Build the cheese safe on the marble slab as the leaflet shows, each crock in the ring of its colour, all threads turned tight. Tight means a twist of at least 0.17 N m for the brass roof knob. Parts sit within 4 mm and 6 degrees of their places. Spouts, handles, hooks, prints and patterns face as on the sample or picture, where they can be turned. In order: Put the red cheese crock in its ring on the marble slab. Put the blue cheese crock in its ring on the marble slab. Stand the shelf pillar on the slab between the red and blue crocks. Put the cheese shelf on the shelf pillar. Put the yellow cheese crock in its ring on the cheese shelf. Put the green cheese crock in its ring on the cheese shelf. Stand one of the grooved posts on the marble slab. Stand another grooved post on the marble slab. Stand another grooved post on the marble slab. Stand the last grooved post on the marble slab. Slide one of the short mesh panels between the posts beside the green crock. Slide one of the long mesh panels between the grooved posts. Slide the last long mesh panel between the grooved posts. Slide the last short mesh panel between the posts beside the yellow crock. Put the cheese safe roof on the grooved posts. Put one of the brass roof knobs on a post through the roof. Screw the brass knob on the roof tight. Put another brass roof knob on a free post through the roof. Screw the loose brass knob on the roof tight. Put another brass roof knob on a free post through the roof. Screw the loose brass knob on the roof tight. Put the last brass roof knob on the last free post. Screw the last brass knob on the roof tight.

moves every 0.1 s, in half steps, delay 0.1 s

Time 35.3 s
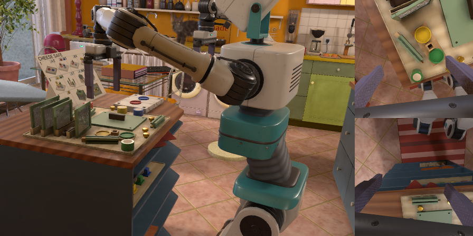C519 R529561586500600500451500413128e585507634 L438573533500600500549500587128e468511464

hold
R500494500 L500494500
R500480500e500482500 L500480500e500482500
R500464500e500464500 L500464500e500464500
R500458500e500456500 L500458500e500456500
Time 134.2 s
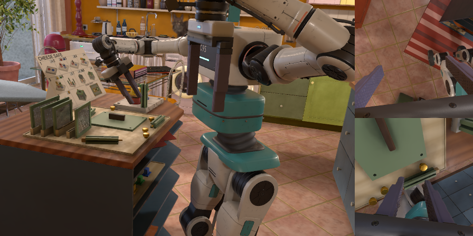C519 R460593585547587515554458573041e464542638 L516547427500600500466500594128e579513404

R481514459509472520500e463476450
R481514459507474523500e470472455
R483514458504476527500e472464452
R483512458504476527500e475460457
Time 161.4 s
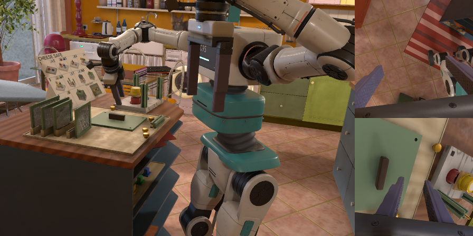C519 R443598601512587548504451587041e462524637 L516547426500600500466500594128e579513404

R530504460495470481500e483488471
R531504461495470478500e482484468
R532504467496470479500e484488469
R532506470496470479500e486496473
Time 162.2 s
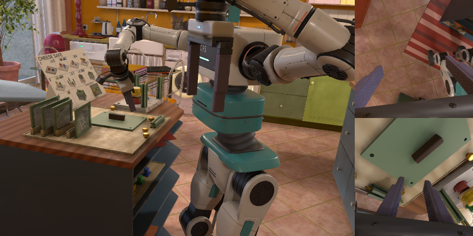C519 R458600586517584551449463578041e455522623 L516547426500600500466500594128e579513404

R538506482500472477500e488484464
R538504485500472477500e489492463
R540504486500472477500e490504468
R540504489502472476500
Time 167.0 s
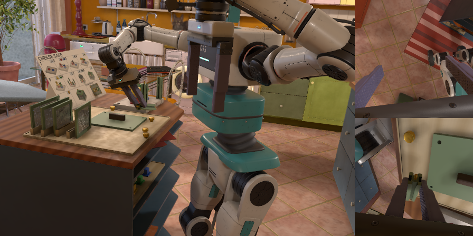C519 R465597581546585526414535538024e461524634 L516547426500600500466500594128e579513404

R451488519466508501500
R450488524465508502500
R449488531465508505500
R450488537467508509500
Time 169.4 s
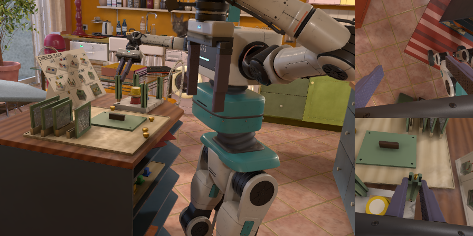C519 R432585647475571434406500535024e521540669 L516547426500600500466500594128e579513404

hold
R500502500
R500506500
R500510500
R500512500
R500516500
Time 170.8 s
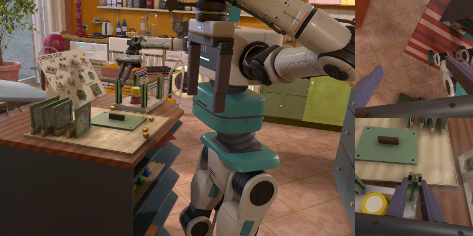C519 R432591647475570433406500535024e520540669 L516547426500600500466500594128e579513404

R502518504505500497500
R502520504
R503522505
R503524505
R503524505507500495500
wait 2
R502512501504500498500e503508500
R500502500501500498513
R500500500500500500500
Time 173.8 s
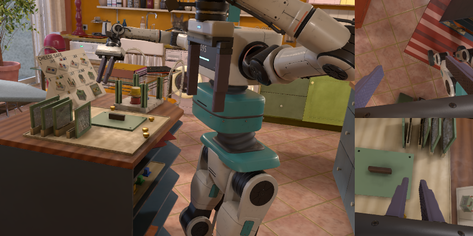C519 R416582610483583447405500530023e498532665 L516547426500600500466500594128e579513404

R462504410511498499500
R462504410511498499500
R462504410510498498500e425474450
R461504412510498498500
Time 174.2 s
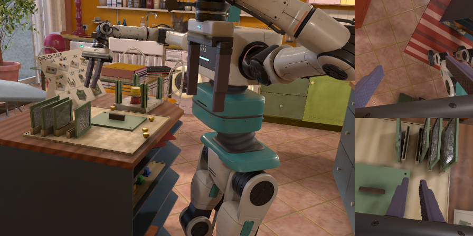C519 R408583589486588454404500528023e480528655 L516547427500600500466500594128e579513404

R462502413511496499500
R463504411510496498500
R462504413510498498500
R464504420510498498500
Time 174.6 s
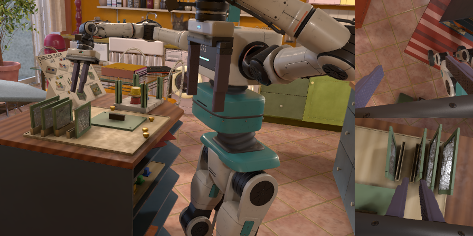C519 R400584572489591460403500526023e468524644 L516547426500600500466500594128e579513404

R470502429508498499500
R479502447506498499500
R487500469504500501500
R493500487502500501500
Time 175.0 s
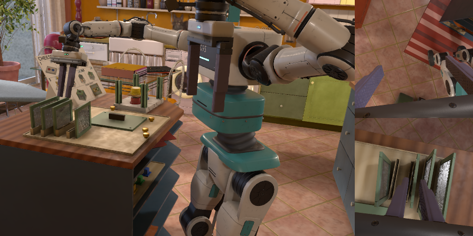C519 R393585557492594466403501524023e457522627 L516547426500600500466500594128e579513404

hold
hold
hold
R500504500
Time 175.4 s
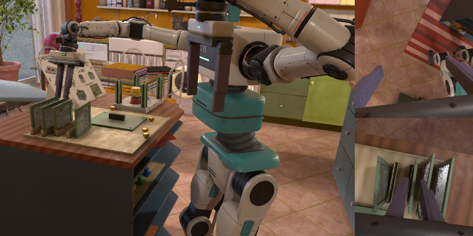C519 R393585555492594467403500524023e456521625 L516547427500600500466500594128e579513404

R498510499
R500522500
R500532500
R500538500e498506499
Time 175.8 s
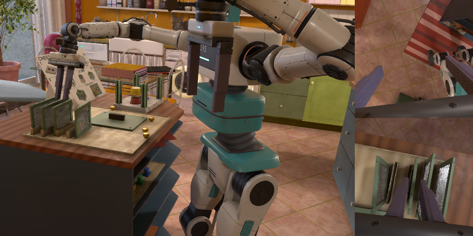C519 R392587555492594466403500524023e456522625 L516547426500600500466500594128e579513404

R500536500
R500524500
R499516502
hold
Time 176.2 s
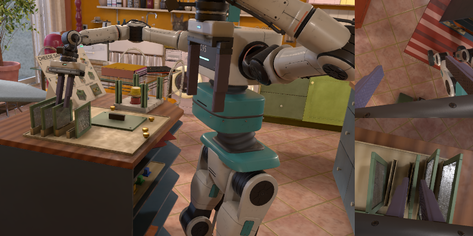C519 R392595555492594467403500524023e455524625 L516547426500600500466500594128e579513404

R500502500
R501498498500500500477
hold
R500500500
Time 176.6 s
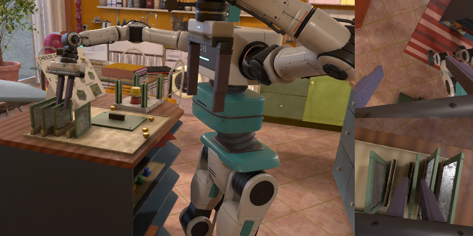C519 R392595555492594467403500524023e455525625 L516547426500600500466500594128e579513404

hold
hold
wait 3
R500490500
R500476500
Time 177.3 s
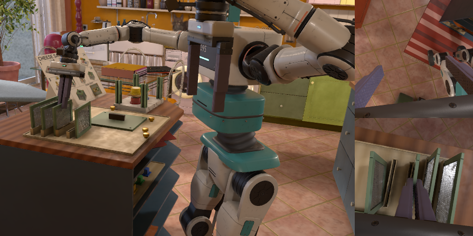C519 R392595555492594467403500524006e455524625 L516547426500600500466500594128e579513404

R500454500
R502438504501502498500
R507432513500506497500
R517436527497510497500
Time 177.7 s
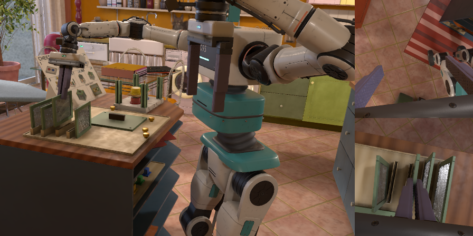C519 R393582556492594467403501526006e457520626 L516547426500600500466500594128e579513404

R528448548494516495500
R538462567493522492500
R547472579493528489500
R550474584492530488500
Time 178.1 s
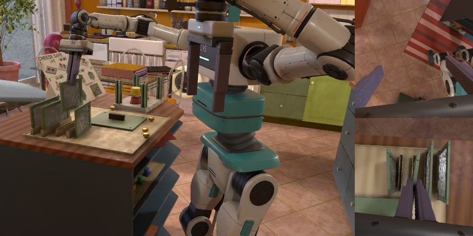C519 R401573570490593464409507542006e466519641 L516547427500600500466500594128e579513404

R551476587492530491500
R549478589493532492500
R549478589495532491500
R549478589496532492500
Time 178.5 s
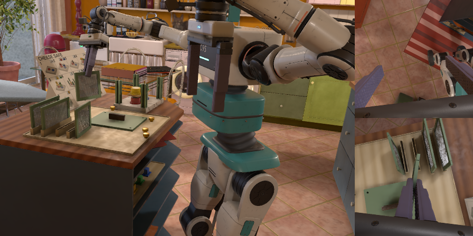C519 R412568589486591461423515562006e482524656 L516547427500600500466500594128e579513404

R551478590498532493500
R550478591498532493500
R548478590499532494500
R548478590501534496500
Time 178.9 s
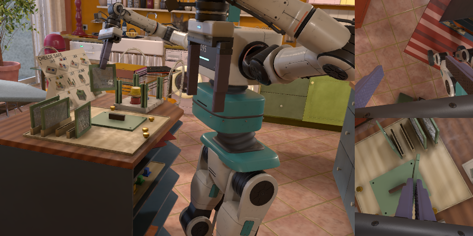C519 R423563609480591463442519579006e498531665 L516547427500600500466500594128e579513404

R548478593502534494500e553540514
R548478593502534494500
R548478593504534495500
R548478593505534497500
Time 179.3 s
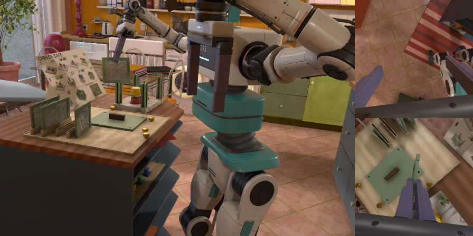C519 R435558630474592470465520592006e510540668 L516547427500600500466500594128e579513404

R548478593507534498500e546510506
R549478596508534496500e555494508
R549478596510534498500e556486507
R548478593510534498500e560480505
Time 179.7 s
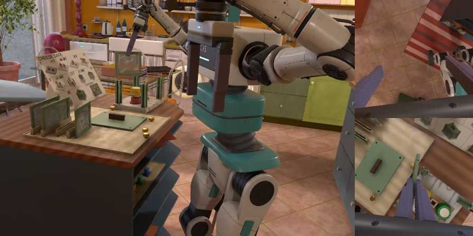C519 R446553651469593483491515598006e522540669 L516547427500600500466500594128e579513404

R548478593511536499500e564470503
R548478593511534499500e567464500
R547478592513534500500e568458496
R545482588513532500500e571448488
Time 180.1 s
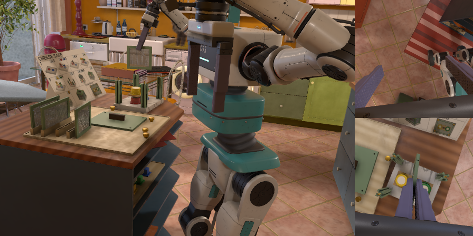C519 R457548671467594499518507598006e536533669 L516546426500600500466500594128e579513404

R539498575510528500500e572452484
R532514559510522500500e563464482
R520532536507514501500e541488487
R509548518503506500500
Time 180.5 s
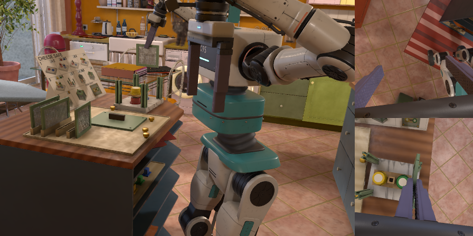C519 R464551684468594511534500594006e549525666 L516546426500600500466500594128e579513405

R504544508500502500500
R502528501
R501514498
hold
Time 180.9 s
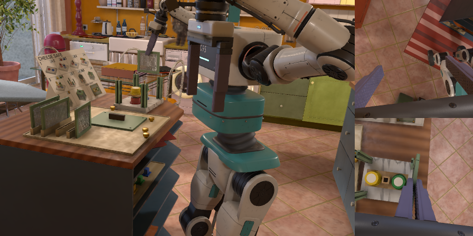C519 R464558685468594512535500594006e552527665 L516547426500600500466500594128e579513404

hold
hold
R500502500502500504500
R501506498503500505500
R504508498502498507500
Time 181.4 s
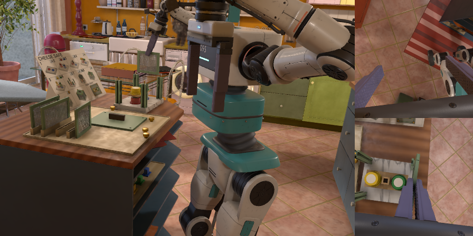C519 R464558685466593513535500594006e554528664 L516547426500600500466500594128e579513404

R503508500502498507500
R502510501
R502514501
R503510500
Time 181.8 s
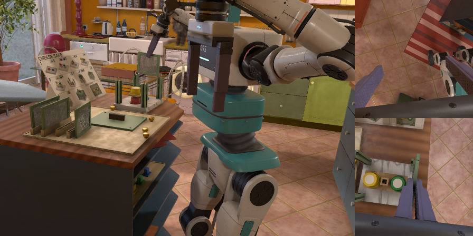C519 R465561685463592514534500594006e557530663 L516547426500600500466500594128e579513404

R504504498
R500504500497500495500
R493506502496500489500
R493506502
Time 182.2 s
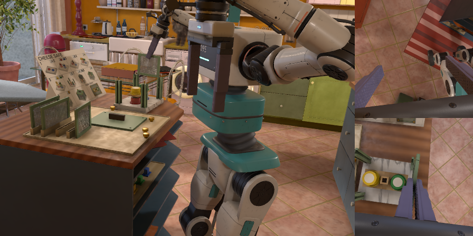C519 R465562685465593512534500594006e556530663 L516547426500600500466500594128e579513404

hold
hold
R500498500
R497502500
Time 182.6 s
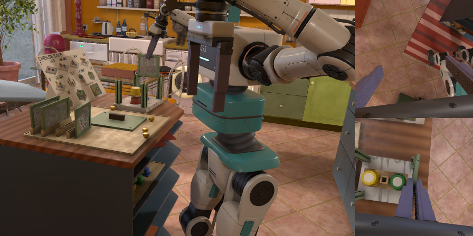C519 R464562686467594512534500594006e554529664 L516547426500600500466500594128e579513404

R500518500
R500538500
R500560500e514520496
R500576500500502500500e515528494 Le500500500
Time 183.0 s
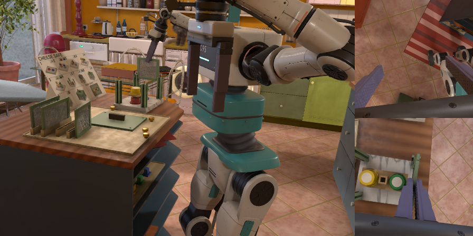C519 R464570686468594512534500594006e556531664 L516547426500600500466500594128e579513404

R500582500e513524493
R500578500e513522493
R500562500
R500544500498500499500
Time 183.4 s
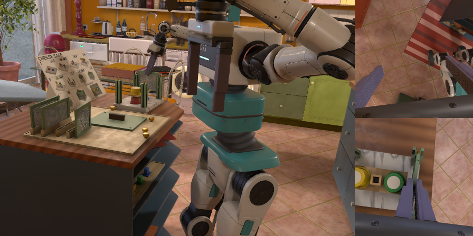C519 R464587686468594512535500594006e559536662 L516546427500600500466500594128e580513404

R500528500
R500516500
hold
R502506501
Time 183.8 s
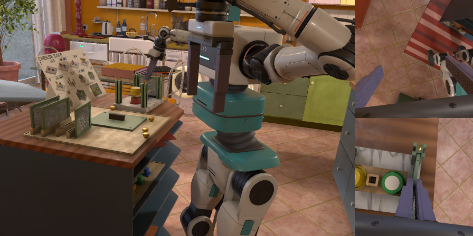C519 R464591686468594512535500594006e559536662 L516547426500600500466500594128e580513404

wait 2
R500504500
R500502500500500500515
R500500500
hold
